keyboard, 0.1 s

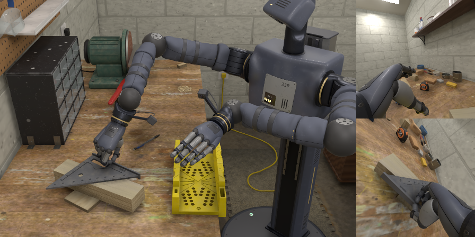R -222 773 1034, -15 99 8, -47 -1 -88, 0, tips 19 38 108, 19 55 106, 7 45 62, -10 43 56, -22 42 51. L 3 622 868, -70 64 -32, 14 56 81, 96, tips 15 10 124, 21 -104 125, 4 -104 126, -13 -104 122, -28 -103 103. Camera 842, 0 50 86, 100 0 0

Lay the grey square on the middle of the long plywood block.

R> thumb 0 -2 0 index 0 2 0
